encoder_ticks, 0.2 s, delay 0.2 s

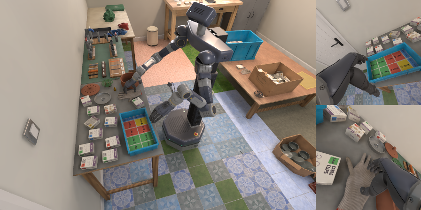R joints 24 47 -72 79 17 -70 49, 585 -80 36, 0 0 -100, 100 0 0, 62, tips 15 9 124, 21 86 126, 4 86 125, -12 86 122, -27 88 109. L joints 77 57 -43 102 58 -94 13, 463 426 264, 10 -15 -98, -98 -21 -7, 96, tips 15 12 123, 21 -106 124, 4 -106 125, -13 -107 122, -28 -104 102. Torso joints 610. Base. Camera 657 1038 1070, -19 -64 -74, -96 27 1
2326,2587,1229,2946,2246,1256,2607,62,15,9,124,21,86,126,4,86,125,-12,86,122,-27,88,109,2921,2701,1556,3214,2704,982,2191,96,15,12,123,21,-106,124,4,-106,125,-13,-107,122,-28,-104,102,610,0,0,2048

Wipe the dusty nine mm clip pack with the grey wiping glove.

2327,2585,1228,2942,2245,1261,2606,62,15,8,124,21,86,126,4,85,125,-12,87,122,-27,88,109,2920,2702,1557,3215,2705,981,2193,96,15,12,123,21,-106,124,4,-106,125,-13,-107,122,-28,-104,102,610,0,0,2048
